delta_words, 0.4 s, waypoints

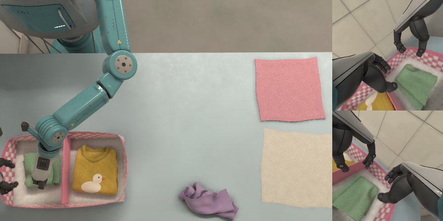R -510 1127 52, 20 98 0, 22 -5 -97, 45, tips 15 17 124, 21 76 125, 4 77 125. L -404 1128 69, -20 98 -1, 20 5 98, 45, tips 15 -17 124, 21 -77 125, 4 -77 125. Base. Camera 2042, 0 97 23, 100 0 0

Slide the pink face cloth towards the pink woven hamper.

R right 33 up 13 away 50 tipnear 1 ccw 27 tipleft 5 close 1t500500501i500500500m500500500 L right 26 up 5 away 119 tipnear 1 cw 27 tipright 5 open 1t500500500i500500500m500500500 B500500500
